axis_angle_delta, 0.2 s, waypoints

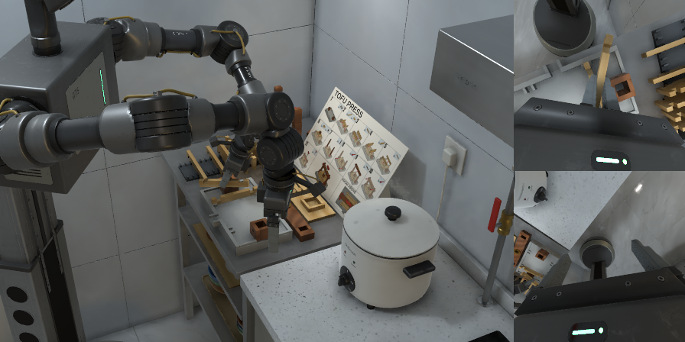R 616 -177 374, 0 0 -100, 0 -100 0, 110. L 364 348 100, -39 -2 -92, -3 100 -1, 11. Base. Camera 791 -1318 1316, -16 81 -56, 98 19 0

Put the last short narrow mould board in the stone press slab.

right position: 0.1 0.0 0.0; rotation: 0.70 0.71 -0.06 0.1
left position: 5.0 -4.8 -0.5; rotation: -0.04 0.14 0.99 17.5; gripper: 0.0
base: 0.0 0.0 0.0
